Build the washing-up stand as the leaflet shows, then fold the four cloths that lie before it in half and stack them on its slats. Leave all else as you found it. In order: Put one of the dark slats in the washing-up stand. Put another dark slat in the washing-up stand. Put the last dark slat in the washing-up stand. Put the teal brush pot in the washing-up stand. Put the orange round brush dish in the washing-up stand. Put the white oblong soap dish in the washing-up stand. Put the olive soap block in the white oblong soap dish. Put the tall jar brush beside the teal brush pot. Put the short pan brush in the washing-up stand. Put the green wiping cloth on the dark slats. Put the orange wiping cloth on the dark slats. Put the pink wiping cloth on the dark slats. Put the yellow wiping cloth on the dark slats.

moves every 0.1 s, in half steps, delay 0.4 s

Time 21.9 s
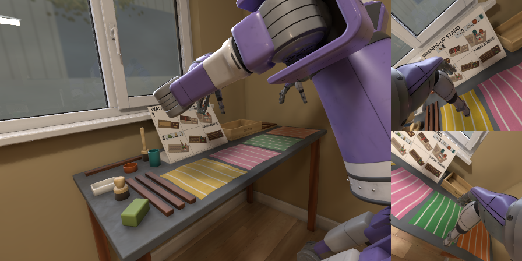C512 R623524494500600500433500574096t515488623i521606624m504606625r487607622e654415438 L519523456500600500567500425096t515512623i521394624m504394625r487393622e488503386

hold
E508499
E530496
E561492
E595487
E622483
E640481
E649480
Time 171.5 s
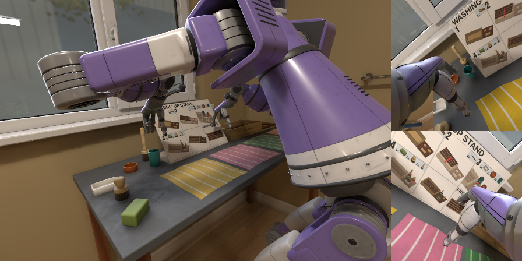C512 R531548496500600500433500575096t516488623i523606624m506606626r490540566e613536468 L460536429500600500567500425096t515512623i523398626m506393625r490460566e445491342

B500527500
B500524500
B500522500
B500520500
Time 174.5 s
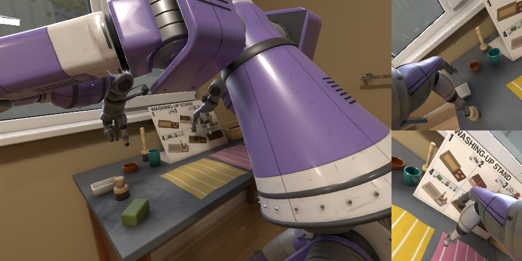C512 R506548473500600500433500574096t516488623i523606624m506606626r490540566e587536444 L435536406500600500567500426096t515512623i523398626m506393625r490460566e420491318

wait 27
L502502506t500495501i500501500m500504500
L504502512t500489502i500506500m500509500
L505506524t500486501i500508499m500512500
L507508537t500489501i500506499m500512500
L512512551t500501500i500496499m500501500
L514514561t500497500i500499501m500501500r500500499
L517514564t499506498i500504500m500502500r500500501
L517514564t500500499i500504500m500504500r500500501
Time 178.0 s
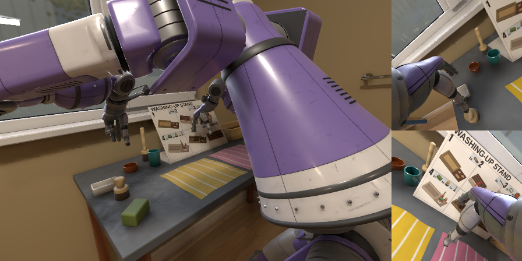C512 R506548473500600500433500575096t516488623i523606624m506606626r490540566e587536444 L435537409500600500567500425085t515503624i523406626m506402625r490460566e419492322

L517514564t500500499e508512566
L516516567t500497500i500501500e511510566
L516514567t500499500i501500500m500501500r500500499e514510564
L517514564t500492501i500504500m500505500r500500498e517512562
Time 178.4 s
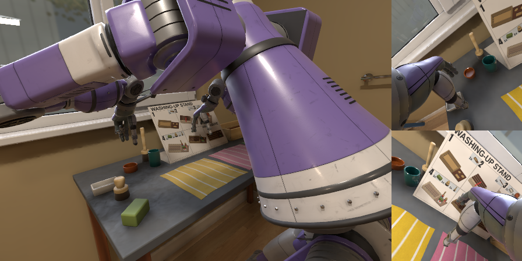C512 R506548473500600501433500575096t516488623i523606624m506606626r490540566e587536444 L438539421500600499567500426078t515499625i523406626m506407625r490460566e419496336

L515514566t499500500i500499500m500501500r500500499e519512560
L516516563t500494500i500502500m500503500r500500499e521510556
L516520563t500502499i500499500m500497500r500500501
L515526558m500498500
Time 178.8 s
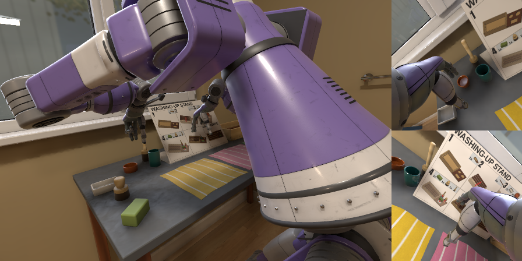C512 R506548473500600501433500575096t516488623i523606624m506606626r490540566e587536444 L442543435500600499567500426075t515499625i523409626m506409625r490460566e422499350

L513538549502500499500
L509544540t500501500
L505544524
L503538510
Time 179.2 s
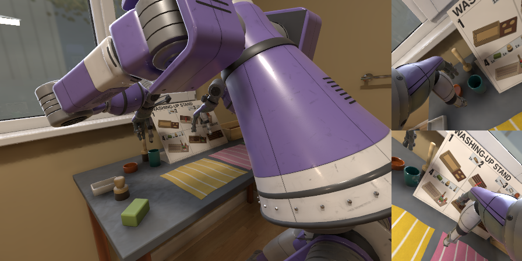C512 R505548473500600501433500575096t516488623i523606624m506606626r490540566e587536444 L445546449500600499567500426068t515494625i524410626m506412625r490460565e427501363

L502526503
L500518500
L500510500
hold
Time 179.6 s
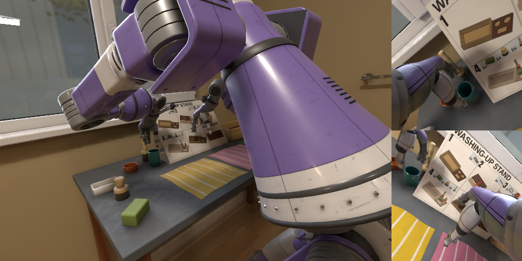C512 R506548473500600500433500575096t516488623i523606624m506606626r490540566e587536444 L448555458500600499567499426073t515497624i524410626m506410625r490460566e432506370

hold
hold
hold
hold
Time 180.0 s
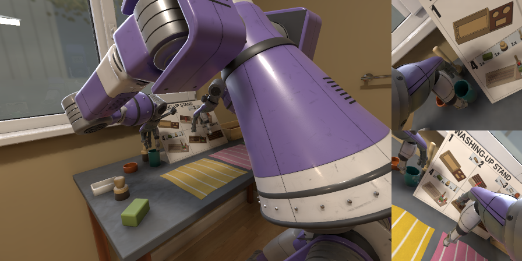C512 R506548473500600500433500574096t516488623i523606624m506606626r490540566e587536444 L448559458500600500567500426072t515497624i524410626m506410625r490460566e433508370

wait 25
L500502500
L500506500
L500514500e500500500
L500520500e501502502
L500522500
L500522500
L500516500
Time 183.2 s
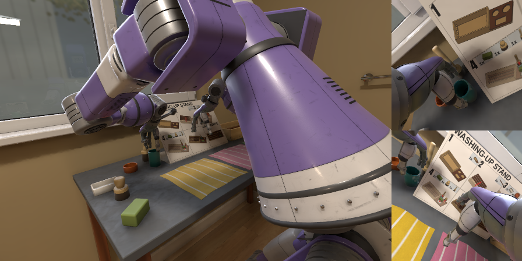C512 R506548473500600500433500574096t516488623i523606624m506606626r490540566e587536444 L448560458500600500567500426072t515497624i524410626m506410625r490460566e434508370

L500510500
hold
hold
hold
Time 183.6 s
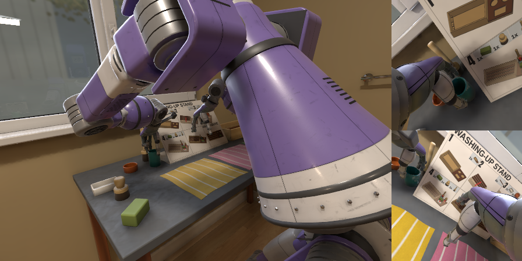C512 R506548473500600500433500574096t516488623i523606624m506606626r490540566e587536444 L448564458500600500567500426072t515497624i524410626m506410625r490460566e434509370

hold
Lt500497500i500501500m500503500
Lt500495500i500503500m500505500
Lt500495500m500505500
Lt500495500i500503500m500505500
Lt500496500i500503500m500505500
Lt500496500i500503500m500505500
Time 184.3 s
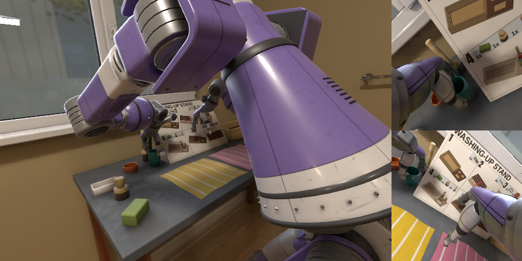C512 R506548473500600500433500574096t516488623i523606624m506606626r490540566e587536444 L448566458500600500567500426072t515496624i524410626m506410625r490460566e434510370

Lt500496500i500504500m500505500
Lt500496500i500504500m500505500
Lt500496500i500504500m500505500
Lt500501500i500504500m500505500
